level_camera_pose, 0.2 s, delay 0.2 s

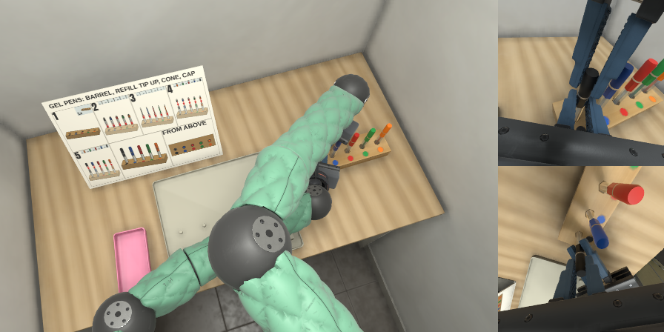R 206 933 433, -13 97 -19, 82 0 -57, 15. L 206 977 433, 22 46 86, 97 0 -24, 15. Base. Camera 1068, 0 93 37, 100 0 0
R552733358487597481582500443015 L552744358522546586597500476015 B500500500

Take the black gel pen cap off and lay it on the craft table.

R552728358487597481582500443000 L551744358522546586597500476009
